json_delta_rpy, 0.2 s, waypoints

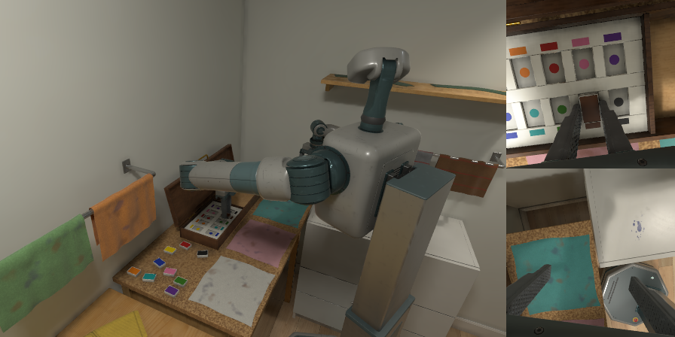R 484 -359 215, 0 0 -100, -99 -14 0, 128. L 651 69 61, 0 0 -100, 44 -90 0, 29. Base. Camera -319 782 910, 66 -60 -44, -65 -75 4

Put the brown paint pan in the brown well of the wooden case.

{"right": {"position": {"x": -0.1, "y": 0.1, "z": 0.0}, "rotation": {"roll": -0.1, "pitch": 0.0, "yaw": 0.0}}, "left": {"position": {"x": 0.5, "y": -0.1, "z": 0.0}, "grip": 0.35}, "base": {"forward": 0.0, "left": 0.1, "turn_left": 0.0}}
